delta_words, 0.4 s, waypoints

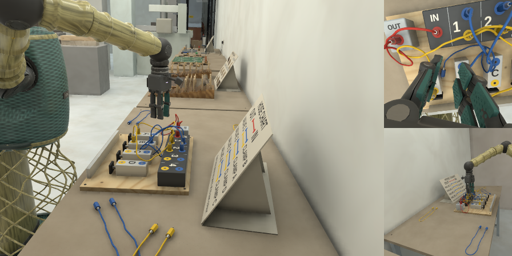R -111 337 1133, 0 100 -1, -46 0 -89, 30. Base. Camera 501, 1 33 94, 100 -3 0

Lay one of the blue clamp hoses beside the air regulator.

R left 4 down 16 away 5 tipnear 2 ccw 13 tipright 6 close 14
